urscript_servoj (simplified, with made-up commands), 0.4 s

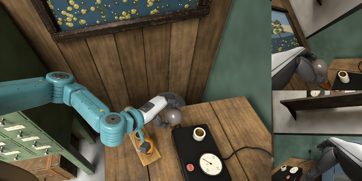R joints 16 17 -15 140 20 -69 53, 454 -91 338, 41 68 -60, 89 -18 41, 96, tips 15 -12 123, 21 106 124, 4 106 125. L joints 42 43 -55 110 -12 -86 103, 568 289 212, 59 5 -81, -58 -67 -46, 51, tips 15 -13 124, 22 -80 125, 4 -78 125. Torso joints 428. Camera 466 -2 724, -1 64 -77, 98 -13 -12
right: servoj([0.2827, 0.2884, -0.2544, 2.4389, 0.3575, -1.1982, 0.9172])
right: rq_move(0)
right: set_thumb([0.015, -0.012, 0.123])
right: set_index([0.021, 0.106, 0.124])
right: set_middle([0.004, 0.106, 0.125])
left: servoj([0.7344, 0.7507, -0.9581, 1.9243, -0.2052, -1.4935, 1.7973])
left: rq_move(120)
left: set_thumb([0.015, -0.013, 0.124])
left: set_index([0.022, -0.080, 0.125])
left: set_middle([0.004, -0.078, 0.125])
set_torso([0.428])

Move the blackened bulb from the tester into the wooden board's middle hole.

right: servoj([0.2780, 0.2887, -0.2551, 2.4373, 0.3553, -1.1929, 0.9158])
left: servoj([0.5403, 0.8396, -0.9700, 2.1685, -0.3422, -1.7831, 1.9440])
left: rq_move(158)
left: set_thumb([0.016, -0.033, 0.121])
left: set_index([0.021, -0.066, 0.123])
left: set_middle([0.004, -0.070, 0.123])
set_torso([0.429])
